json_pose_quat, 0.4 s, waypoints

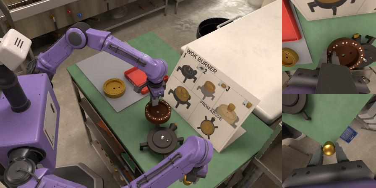R 631 -300 149, 1 0 -100, 95 -30 0, 39. L 576 90 124, 0 1 -100, 20 -98 -1, 16. Base. Camera 408 -650 1056, 9 64 -76, 99 -14 0
{"right": {"position": [0.631, -0.300, 0.149], "rotation": [0.001, 0.808, 0.590, 0.003], "gripper": 0.039}, "left": {"position": [0.576, 0.090, 0.124], "rotation": [0.003, -0.995, -0.102, -0.001], "gripper": 0.016}, "base": [0.000, 0.000, 0.000]}

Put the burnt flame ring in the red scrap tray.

{"right": {"position": [0.630, -0.300, 0.151], "gripper": 0.000}, "left": {"position": [0.574, 0.253, 0.112], "rotation": [-0.001, -0.995, -0.103, -0.002], "gripper": 0.000}}
